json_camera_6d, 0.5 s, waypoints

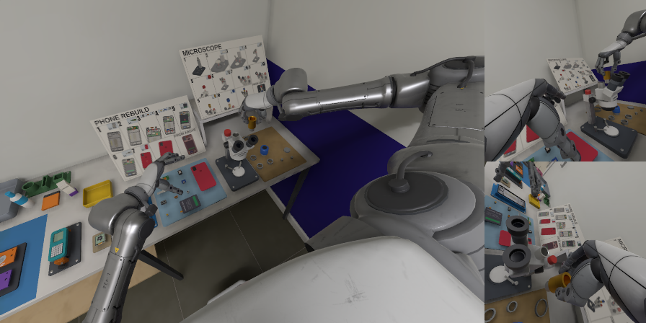R 39 -166 732, -2 35 94, -97 -24 6, 26, tips 15 27 134, 25 68 136, 7 71 135, -12 47 60. L -216 46 636, 48 10 87, 9 98 -16, 104, tips 9 10 133, 25 -112 135, 7 -113 135, -11 -113 131. Base. Head -29 50. Camera 741, 0 -64 -77
{"right": {"position": [0.039, -0.166, 0.732], "rotation": [-0.244, 0.908, -0.342, -0.970, -0.236, 0.065], "gripper": 0.026, "thumb": [0.015, 0.027, 0.134], "index": [0.025, 0.068, 0.136], "middle": [0.007, 0.071, 0.135], "ring": [-0.012, 0.047, 0.060]}, "left": {"position": [-0.216, 0.046, 0.636], "rotation": [0.872, -0.160, -0.463, 0.094, 0.982, -0.162], "gripper": 0.104, "thumb": [0.009, 0.010, 0.133], "index": [0.025, -0.112, 0.135], "middle": [0.007, -0.113, 0.135], "ring": [-0.011, -0.113, 0.131]}, "base": [0.000, 0.000, 0.000], "head": [-0.507, 0.873]}

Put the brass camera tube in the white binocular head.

{"right": {"position": [-0.023, -0.154, 0.676], "rotation": [-0.201, 0.906, -0.373, -0.979, -0.197, 0.051], "gripper": 0.011, "thumb": [0.016, 0.048, 0.128], "index": [0.024, 0.057, 0.132], "middle": [0.006, 0.061, 0.131], "ring": [-0.011, 0.046, 0.060]}, "left": {"position": [-0.217, 0.046, 0.636], "rotation": [0.872, -0.160, -0.463, 0.094, 0.982, -0.162], "gripper": 0.104, "thumb": [0.009, 0.010, 0.133], "index": [0.025, -0.112, 0.135], "middle": [0.007, -0.113, 0.135], "ring": [-0.011, -0.113, 0.131]}, "base": [0.000, 0.000, 0.000], "head": [-0.504, 0.873]}
